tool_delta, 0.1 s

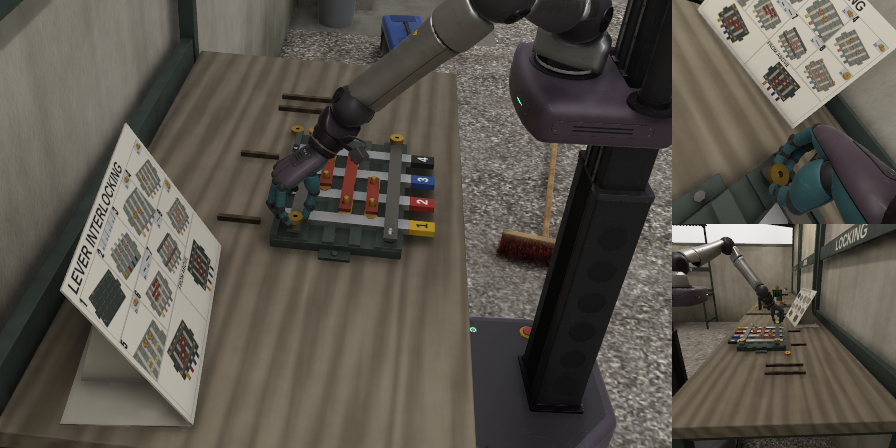R -31 888 1203, 1 100 1, -93 2 -35, 21, tips 15 27 125, 24 63 125, 6 62 125, -11 43 56, -22 42 51. Base. Camera 951, 3 60 80, 100 -5 0

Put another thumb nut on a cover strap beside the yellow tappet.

R501499501499500570485t502523493i498491497m500491496r500500500l501499500 B500500500
